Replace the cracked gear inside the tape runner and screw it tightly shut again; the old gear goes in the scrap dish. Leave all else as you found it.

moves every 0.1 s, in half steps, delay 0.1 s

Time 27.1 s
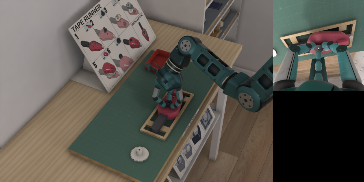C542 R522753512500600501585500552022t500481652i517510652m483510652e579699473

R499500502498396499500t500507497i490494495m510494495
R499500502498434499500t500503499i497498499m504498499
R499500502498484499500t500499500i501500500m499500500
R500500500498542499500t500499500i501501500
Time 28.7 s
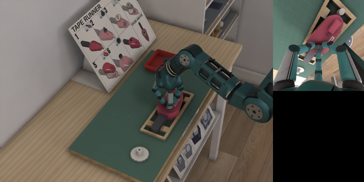C542 R522753512500600500593500463024t500480652i518510653m483510653e586704461

R500500500500388500500t500510496i488493494m513492494
R500500500500386500500t500511495i487492493m514492493
R499498502498386499500i486492493m515492492
R499498502498388499500
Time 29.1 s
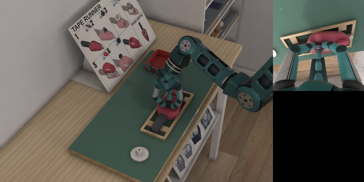C542 R522753512500600501585499552022t500481652i517510652m483510653e579699473

R499498502497396500500t500508497i490494495m512494495
R500498500497434500500t500503499i497498499m504498499
R500498500498482499500t500499500i501500500m499500500
R500500500500542497500t500499500i501501500
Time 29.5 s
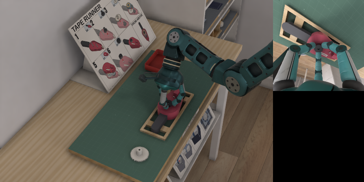C542 R522753512499600500542500591023t500481653i517510653m483510653e573695479

R500500500501588498500t500498499i502501499m499501499
R502500501500608500500t500498500i502501500m499501500
R501500498500612500500t500496500i504502500m496502500
R501500498500612500500
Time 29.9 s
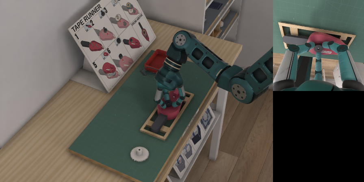C542 R522753513501600500582500557028t500478652i519511652m481511653e579699473

R500500497502612501500t500504500i497498500m504498499
R498500499502612501500
R500500500502604501500t500506500
R500500500502564501500t500501500i499500500m501500500
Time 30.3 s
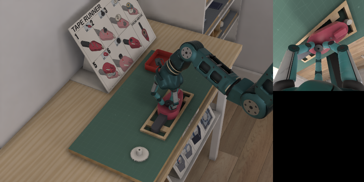C542 R522752513500600499595500468026t500479653i519511653m481511653e586704461

R498500499500516500500t500505497i494497497m506497497
R501502498501458498500t500509495i489494494m511494494
R502502501501412498500t500509496i488493494m512493494
R502500501500390500500t500507497i490494495m510494495
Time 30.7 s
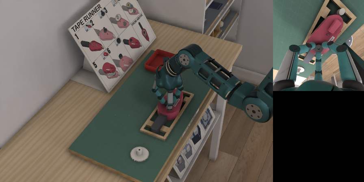C542 R522753512500600500596500471022t500481652i517510652m483510652e585704463

R500498500499386502500t500508497i489494495m511494495
R499498502499388502500t500510496i488493494m512493494
R499498502498386499500i487493494m513493494
R499498502498386499500
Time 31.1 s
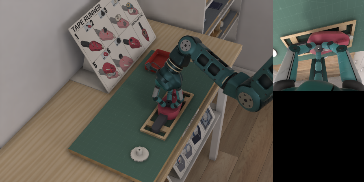C542 R522753512500600501586500551022t500481652i517510652m483510652e579699473

R499498502497394500500t500508497i490495496m510494496
R500498500497434500500t500503499i497498499m503498499
R500498500498484499500t500499500i501500500m499500500
R500500500501542498500t500499500i501501500
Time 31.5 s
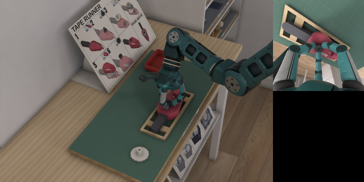C542 R522753512500600500541500591023t500481652i517510652m482510652e573695479

R502500501500588500500t500498499i502501499m499501499
R502500501500608500500t500498499m498501499
R500500500500610500500t500497500i503502500m498501500
R500500497500610500500t500498500i502501500
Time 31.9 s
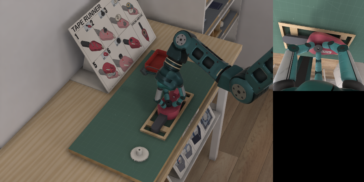C542 R522753513501600500587499549028t500478652i519511651m480511652e581701470

R500500497500612500500t500501501i499499501m501500501
R501500498502612501500t500504501i494497501m503498501
R500500500502604501500t500504500i497498500m504498500
R498500499502566501500t500506500i495497500m505497500
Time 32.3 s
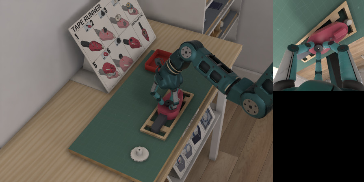C542 R522752513500600499597499478028t500478653i519511653m480511653e585704463

R498500499502516501500t500502499i498499499m502499499
R501502498501456498500t500505498i493496497m507496497
R501502498500412497500t500509496i487493494m512493494
R500500500500392500500t500512494i485491492m514492492
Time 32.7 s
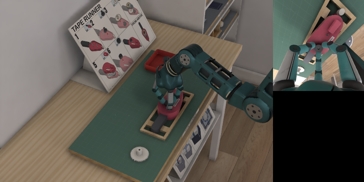C542 R522753512500600500596500472023t500480653i517510653m482510653e585703463

R499500502499388502500t500511495
R499500502500386500500
R500498503500388500500
R500498503498388499500
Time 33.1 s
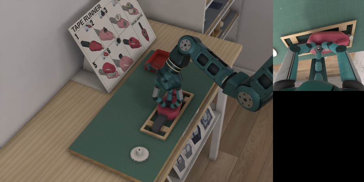C542 R522753512500600501585500553022t500481652i517510652m483510652e579699473

R499498502498396499500t500508497i489494495m510494496
R500498500500434500500t500503499i496498499m504498499
Rt500499500i501500500m499500500
Rt500499500i501501500
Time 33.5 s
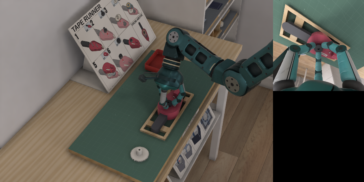C542 R522752512499600500540500592023t500481653i517510653m482510653e573695479

Rt500498499i501501499m499501499
Rt500498499i502501499m498501499
R499500502498500499500t500496500i503502500m497502500
hold
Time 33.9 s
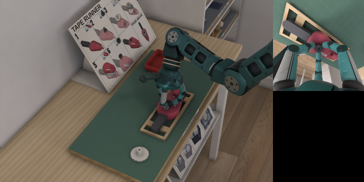C542 R522752512500600500540500591028t500478652i519511652m480511652e573694479

hold
R502500501500546500500t500499500
R502500501500592500500t500499500
R502500497500612500500
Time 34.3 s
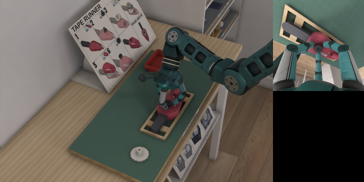C542 R522752513501600500560500580033t500475652i521512653m478512652e577697476

R501500496502612501500
R500500497502612501500
R500500500502612501500t500503500i497498500m502499500
R500500500500612500500t500508500i495497500m507496500
